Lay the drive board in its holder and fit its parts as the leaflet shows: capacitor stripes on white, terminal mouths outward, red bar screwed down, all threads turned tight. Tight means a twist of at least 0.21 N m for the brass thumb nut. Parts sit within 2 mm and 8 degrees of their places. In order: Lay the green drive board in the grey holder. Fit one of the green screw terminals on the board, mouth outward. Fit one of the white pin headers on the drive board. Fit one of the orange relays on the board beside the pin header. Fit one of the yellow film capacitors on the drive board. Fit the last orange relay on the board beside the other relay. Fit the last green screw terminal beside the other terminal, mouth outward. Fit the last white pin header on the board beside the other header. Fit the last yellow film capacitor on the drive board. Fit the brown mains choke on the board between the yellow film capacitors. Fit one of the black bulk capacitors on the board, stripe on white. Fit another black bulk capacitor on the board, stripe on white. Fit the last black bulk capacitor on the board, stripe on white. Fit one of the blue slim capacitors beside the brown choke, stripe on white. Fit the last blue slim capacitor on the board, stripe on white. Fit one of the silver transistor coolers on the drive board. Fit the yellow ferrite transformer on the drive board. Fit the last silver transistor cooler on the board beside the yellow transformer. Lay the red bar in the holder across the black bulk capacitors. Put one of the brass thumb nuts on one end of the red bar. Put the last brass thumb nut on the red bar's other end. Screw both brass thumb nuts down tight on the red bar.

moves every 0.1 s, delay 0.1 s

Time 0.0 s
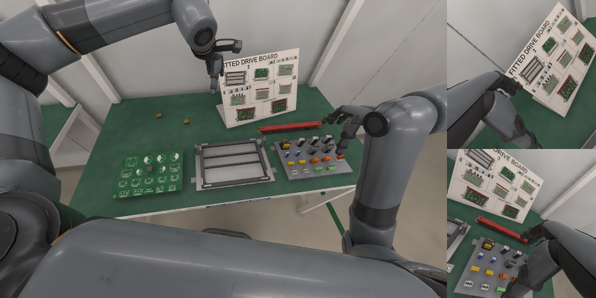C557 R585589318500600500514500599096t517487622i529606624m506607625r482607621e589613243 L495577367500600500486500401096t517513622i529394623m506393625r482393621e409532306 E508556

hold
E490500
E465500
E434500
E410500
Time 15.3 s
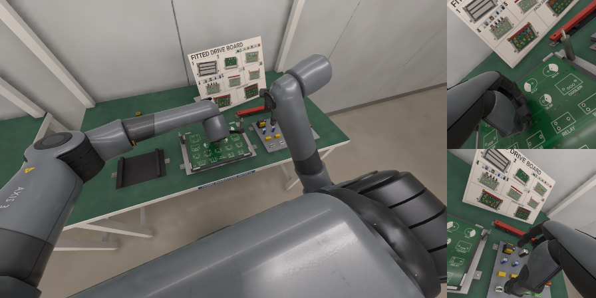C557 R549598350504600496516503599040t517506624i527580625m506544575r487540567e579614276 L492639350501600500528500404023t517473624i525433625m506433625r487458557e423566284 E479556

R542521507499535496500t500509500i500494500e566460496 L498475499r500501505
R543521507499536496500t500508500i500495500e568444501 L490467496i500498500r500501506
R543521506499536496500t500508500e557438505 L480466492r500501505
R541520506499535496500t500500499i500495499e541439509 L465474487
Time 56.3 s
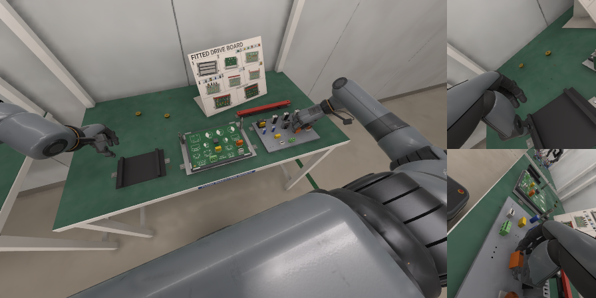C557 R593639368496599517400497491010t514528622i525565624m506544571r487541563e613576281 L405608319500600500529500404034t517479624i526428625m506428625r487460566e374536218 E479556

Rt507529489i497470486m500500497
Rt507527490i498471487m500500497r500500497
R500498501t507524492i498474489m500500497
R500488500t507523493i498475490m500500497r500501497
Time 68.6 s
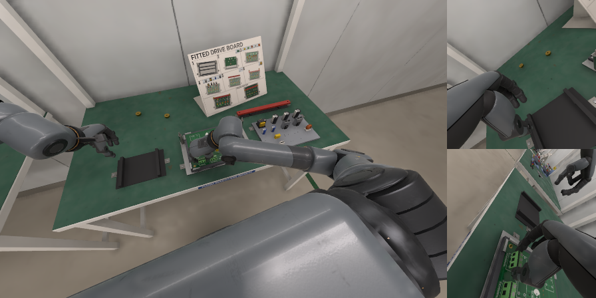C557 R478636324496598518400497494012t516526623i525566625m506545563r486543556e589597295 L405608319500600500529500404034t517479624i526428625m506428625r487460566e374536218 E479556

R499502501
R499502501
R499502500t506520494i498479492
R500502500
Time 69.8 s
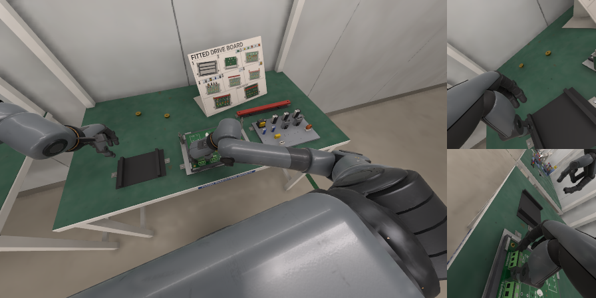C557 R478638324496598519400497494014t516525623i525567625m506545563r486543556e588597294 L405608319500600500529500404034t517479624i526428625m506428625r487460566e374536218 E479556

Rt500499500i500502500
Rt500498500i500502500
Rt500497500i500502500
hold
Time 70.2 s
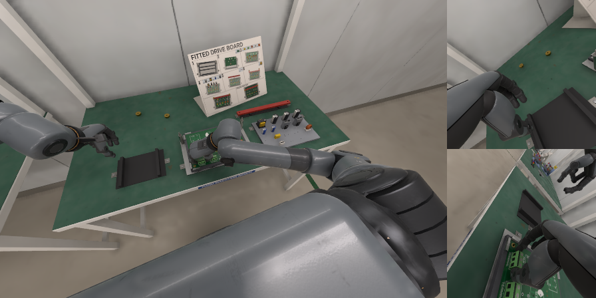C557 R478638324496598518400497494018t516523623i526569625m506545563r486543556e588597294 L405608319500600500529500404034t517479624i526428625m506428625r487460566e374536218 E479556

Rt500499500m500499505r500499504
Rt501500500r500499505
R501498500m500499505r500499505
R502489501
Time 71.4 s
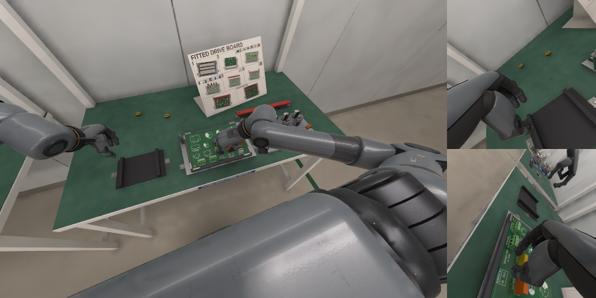C557 R510631333495598518400496494011t517527623i525566624m506544574r487541566e612574284 L405609319500600500529500404034t517479624i526428625m506428625r487460566e374536218 E479556

R551500515
R551501514e514468482
R550501514
R550500514499500500500
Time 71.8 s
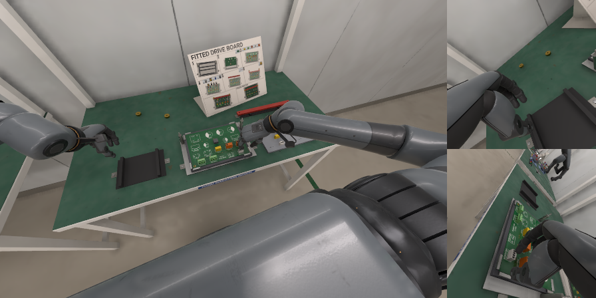C557 R532631339495598518400496494014t517525623i525567625m506544575r487541567e619559276 L405608319500600500529500404034t517479624i526428625m506428625r487460566e374536218 E479556

R550500515
R551501514
R551501514499501500500
R550501514
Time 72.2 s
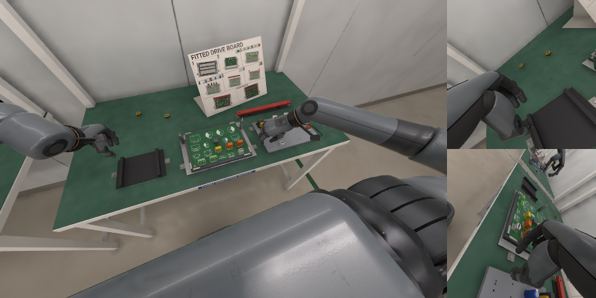C557 R554631346494598518400495495014t517525623i525567625m506544575r487541567e621560267 L405608319500600500529500404034t517479624i526428625m506428625r487460566e374536218 E479556

R547502513e501505493
R534507509
R520510506
R509508503
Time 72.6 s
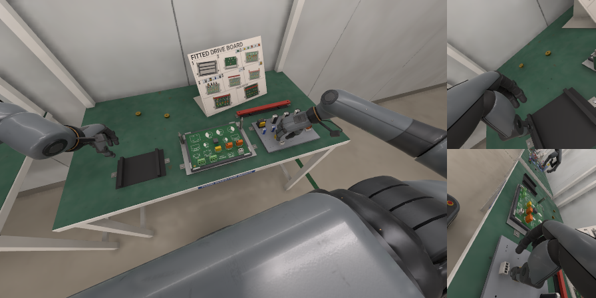C557 R569633350494598517400495495014t517525623i525567625m506544575r487541567e621563265 L404608319500600500529500404034t517479624i526428625m506428625r487460566e374536218 E479556

R502503500
hold
hold
R500507500
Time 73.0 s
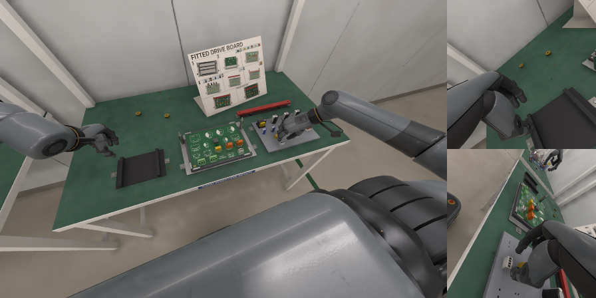C557 R570634350495598517400495495014t517525623i525567625m506544575r487541567e621563265 L404608319500600500529500404034t517479624i526428625m506428625r487460566e374536218 E479556

R500515500
R499516500
R499514500
R500508500
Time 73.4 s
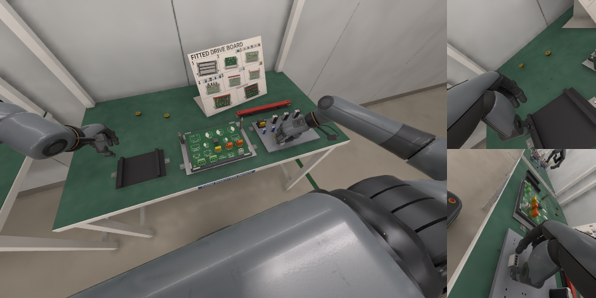C557 R570640350495598517400496495014t517525623i525567625m506544575r487541567e620566266 L404608319500600500529500404034t517479624i526428625m506428625r487460566e374536218 E479556

hold
hold
Rt500505500i500496500
hold
Rt500505500i500496500
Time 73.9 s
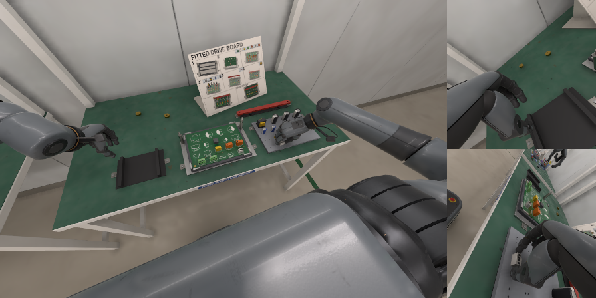C557 R570641350495598517400496495011t517527623i525565625m506544575r487541567e620566266 L405608319500600500529500404034t517479624i526428625m506428625r487460566e374536218 E479556

Rt500501500
Rt501511497i499489497m500500499r500500499
Rt502523492i498478491m500500497r500500497
Rt504532486i498470485
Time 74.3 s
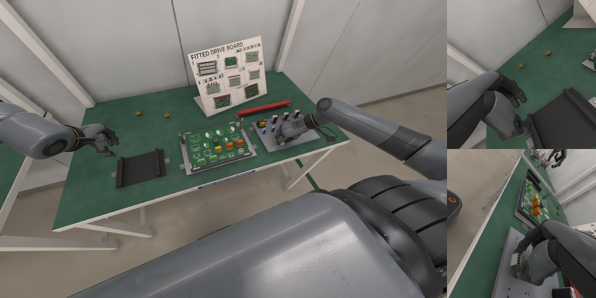C557 R570641350495598517400496495007t516530623i525563625m506544574r487541566e620566266 L405608319500600500529500404034t517479624i526428625m506428625r487460566e374536218 E479556

Rt505530487m500500497r500500497
Rt507530487i498470485m500500497r500500497
Rm500500497r500500497
Rt508529488m500500497r500500497
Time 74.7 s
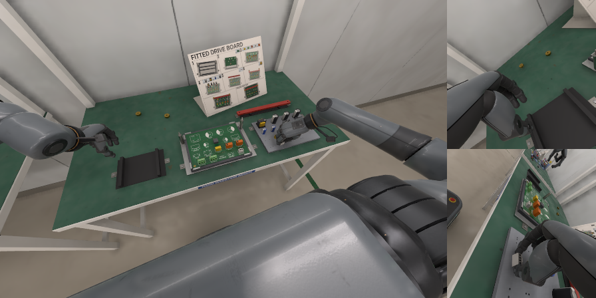C557 R570641350495598517400495495004t514532622i525562624m506544570r487541562e620566266 L405608319500600500529500404034t517479624i526428625m506428625r487460566e374536218 E479556

Rt508528489i498472487m500500497r500500497
Rt508526489i498473487m500500497
R499493500t507525491i498475489m500500497r500501497
R498482500499500499500t507524491i498476489m500500497
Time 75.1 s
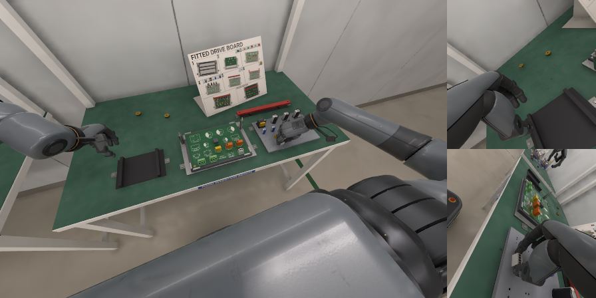C557 R570640350495598517400495495005t515532623i525562624m506544566r487541559e620566266 L405608319500600500529500404034t517479624i526428625m506428625r487460566e374536218 E479556

R487477496t507523491m500501498e503485500
R469480491500500500500t507523492i498477490r500501499e502485502
R456487488501501500500i498476490e501489503
R450494486e499490509
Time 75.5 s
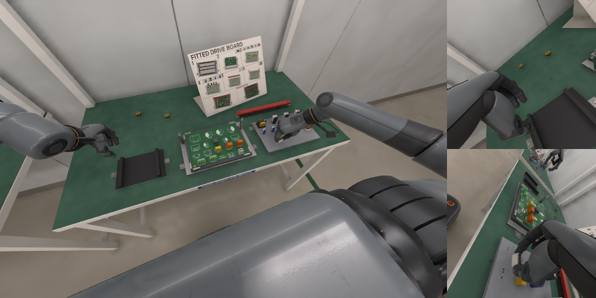C557 R561632348496599517400496496005t515532623i525562624m506545564r487542557e621560267 L404608319500600500529500404034t517479624i526428625m506428625r487460566e374536218 E479556

R447499486501501501500e497489516
R446500486
R446500485
R447500485t507523492i498478490
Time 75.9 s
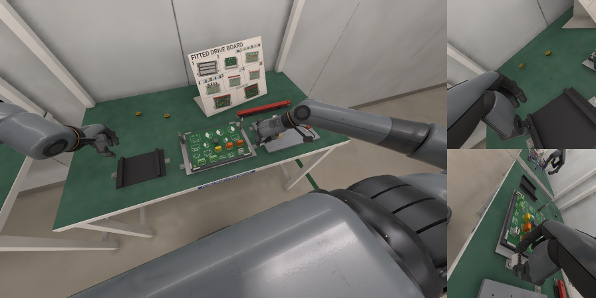C557 R537631341496598517400496497006t515531623i525562624m506545564r486542556e619556276 L405608319500600500529500404034t517479624i526428625m506428625r487460566e374536218 E479556

R448500486501501501500t507522492
R448500486
R457504489
R474511494501500501500t506524491i498477490
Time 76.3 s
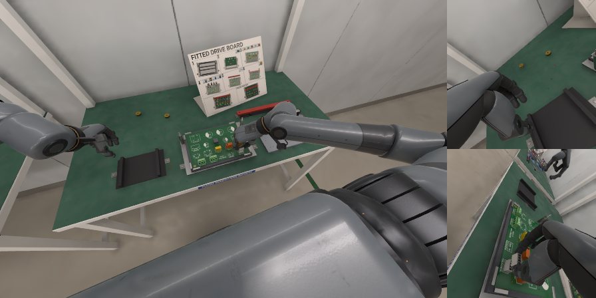C557 R515632335496598518400496498006t516531623i525562624m506545564r486542556e614569284 L405608319500600500530500404034t517479624i526428625m506428625r487460566e374536218 E479556

R488512497
hold
hold
hold
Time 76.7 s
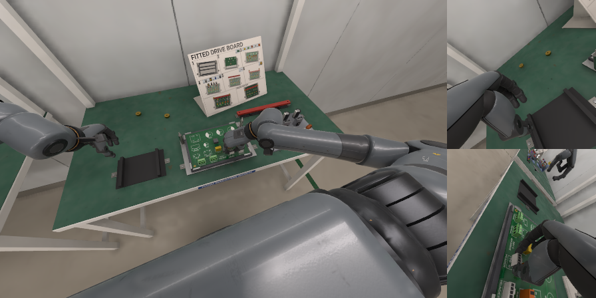C557 R510635334495598519400495498006t516531623i525562624m506545564r486542556e612573284 L405608319500600500529500404034t517479624i526428625m506428625r487460566e374536218 E479556

hold
R500502500500501501500
R501503499500502501500
R500503499
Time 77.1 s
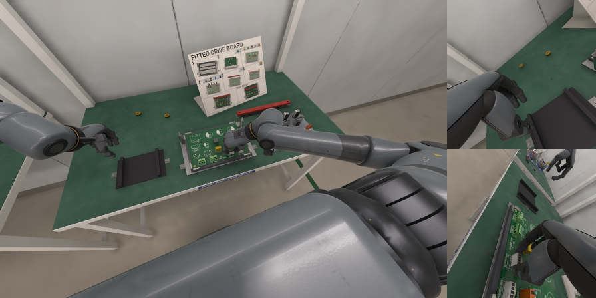C557 R510636334495598519400495499006t516531623i525562624m506545564r486542556e612574283 L405608319500600500529500404034t517479624i526428625m506428625r487460566e374536218 E479556

R499503501
R499503502
R499502501
R499502500
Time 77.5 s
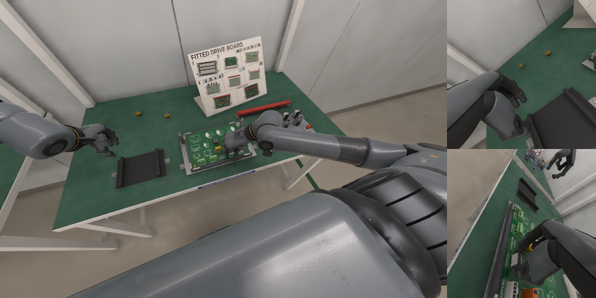C557 R510637334494598519400494500006t516531623i525562624m506545564r486542556e612575283 L405608319500600500529500404034t517479624i526428625m506428625r487460566e374536218 E479556

R500503499
hold
hold
hold
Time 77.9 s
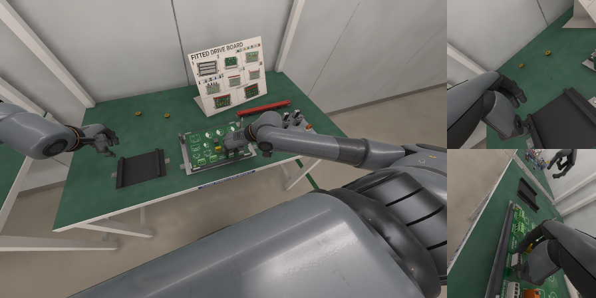C557 R510638334494598519400494500006t516531623i525562624m506545564r486542556e611575283 L405608319500600500529500404034t517479624i526428625m506428625r487460566e374536218 E479556

R501501500
R501502500t505518494i498482493
R500502500t502506498i499494498
Rt500499500i500501500
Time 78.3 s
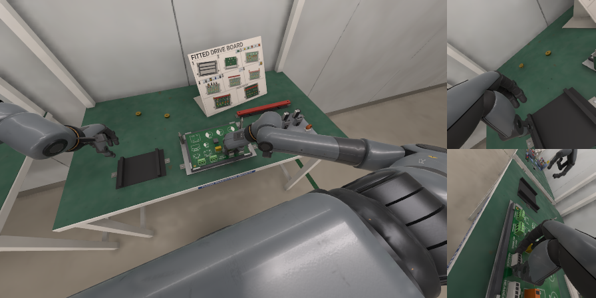C557 R510638334494598519400494500007t516531623i525563625m506545564r486542556e611576283 L405608319500600500529500404034t517479624i526428625m506428625r487460566e374536218 E479556

Rt500499500i500501500
Rt500498500i500501500
Rt500498500i500502500
Rt500497500i500502500
Ri500502500
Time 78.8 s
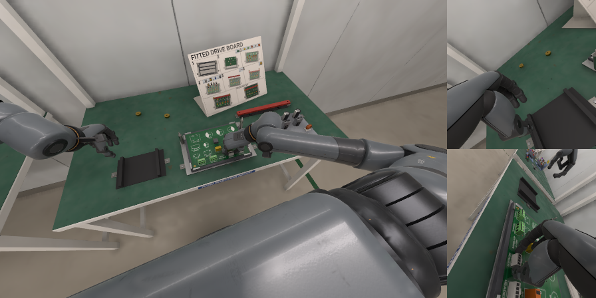C557 R510638334495598519400495500011t516528623i525565625m506545564r486542556e611576283 L405608319500600500529500404034t517479624i526428625m506428625r487460566e374536218 E479556

R501498500t501498500i500501500m500499504r500499504
R502488500m500498507r500499505
R505479502t501498500i500502500m500498508r500500506
R520480509m500500506r500499506e510472497
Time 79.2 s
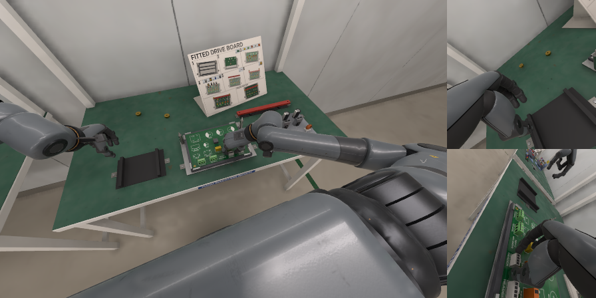C557 R510635334494598519400494500013t516526623i525567625m506543569r487541560e613572284 L405608319500600500529500404034t517479624i526428625m506428625r487460566e374536218 E479556

R537487517500499499500m500501504e513462493
R546494521499498499500r500499503e511462492
R548498522499498500500e508473490
R549500522499498500500m500500501r500500501e506485489
